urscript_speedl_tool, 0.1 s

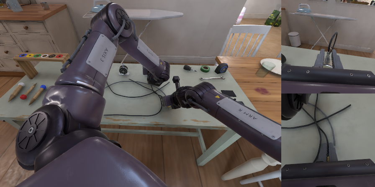R 141 524 448, -17 78 60, 96 0 27, 4. L 62 444 691, -5 18 98, 100 0 5, 19. Camera 546, 0 72 69, 100 0 0

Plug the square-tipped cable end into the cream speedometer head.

speedl(in_tool([-0.016, 0.001, 0.017, 0.00, 0.00, 0.00]), a=5) # right
rq_move(254) # right
speedl(in_tool([0.000, 0.001, 0.000, 0.00, 0.00, 0.00]), a=5) # left
rq_move(190) # left
